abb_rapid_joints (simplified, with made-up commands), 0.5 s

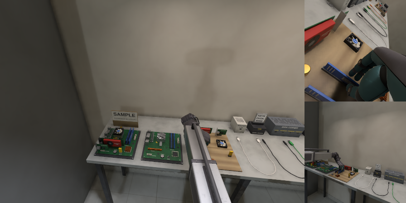R joints 3 86 208 -37 -89 95, 740 -146 33, 0 0 -100, -10 -99 0, 15, tips 15 33 122, 24 63 123, 6 62 122, -9 31 78, -18 32 70. Torso joints 635. Base. Camera 44 172 782, 85 1 -52, 2 -100 0
MoveAbsJ [2.8,86.2,208.2,-37.1,-88.7,94.7], v10, fine, tool0;
g_MoveTo 14.8;
Set_thumb [15.1,32.7,121.8];
Set_index [23.8,62.6,122.7];
Set_middle [6.4,62.5,122.4];
Set_ring [-8.7,31.1,78.5];
Set_little [-18.3,32.3,70.5];
Set_torso [635.1];
Set_base [0.0,0.0,0.0];

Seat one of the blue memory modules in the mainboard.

g_MoveTo 5.5;
Set_thumb [15.1,37.7,121.8];
Set_index [23.8,60.1,122.2];
Set_middle [6.4,57.0,122.5];
Set_ring [-8.7,30.9,78.3];
Set_little [-17.9,32.6,70.5];
Set_base [0.0,0.2,0.0];
